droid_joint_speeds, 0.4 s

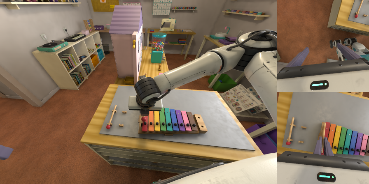R joints 102 30 -109 124 -107 80 114, 416 -116 116, 33 -9 -94, -29 -96 0, 10. L joints 127 88 -99 128 109 -110 43, 294 373 259, 0 0 -100, 0 -100 0, 128. Torso joints 367. Base. Head -14 44. Camera 150 -20 540, 70 -17 -70, -24 -97 0

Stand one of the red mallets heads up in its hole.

[0.14, 0.86, 0.12, -0.05, 0.87, 0.04, -1.15, 1.00, 0.00, 0.00, 0.00, 0.00, 0.00, 0.00, 0.00, 0.00, -0.002, 0.000, 0.000, 0.000, 0.00, 0.00]
